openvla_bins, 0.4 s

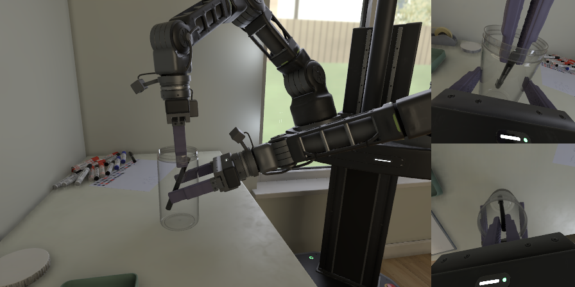R -79 39 595, 5 97 25, -17 -24 96, 13. L -89 103 610, -94 33 6, -2 -24 97, 93. Camera 340, 1 -97 -24

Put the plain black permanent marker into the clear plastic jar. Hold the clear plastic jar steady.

127 148 132 128 128 127 22 128 128 128 128 128 128 211
